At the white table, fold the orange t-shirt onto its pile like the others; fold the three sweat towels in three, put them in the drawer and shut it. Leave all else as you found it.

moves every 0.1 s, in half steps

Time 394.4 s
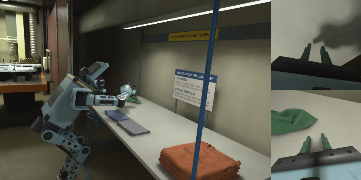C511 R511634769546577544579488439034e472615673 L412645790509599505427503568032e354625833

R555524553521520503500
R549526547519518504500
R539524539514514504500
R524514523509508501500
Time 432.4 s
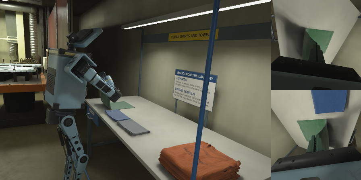C511 R445607707534585540425550457003e463590625 L411606765546587520575450543002e314585761

L500502500
hold
R497504497 L496504499
R488516492500500503500 L489514495497500503500
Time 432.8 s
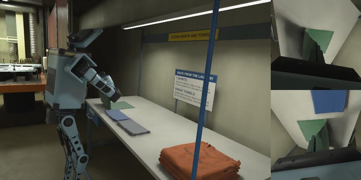C511 R444607707534585539425550456003e463590625 L411606765546587520575450543002e313585761

R480528486497500506500 L478528488496500504500
R474536484496500507500 L474536484496500507500
R470540482496500507500 L470538482495500509500
R467544483495500509500 L468542481495500509500
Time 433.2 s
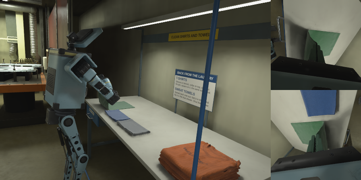C511 R438616703529588537422545455003e459595622 L405614761541590517578456545002e308586759

R466546481495500509500 L465548478493502507500
R464548480495500509500 L463550478492502509500
R463552478495500509500 L463550478493500510500
R463556478493500510500 L463554478493500513500
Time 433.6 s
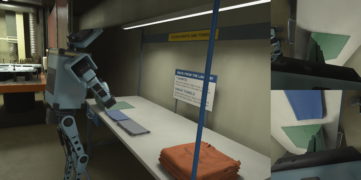C511 R430627699523591533420537453003e453602618 L397625757535593513581463546002e302585757

R463558478493500513500 L461558477493500513500e477508484
R463560478492500514500 L463560478490500513500
R463558476492500514500 L463558478490500513500
R461552477492500514500 L461552477492500514500
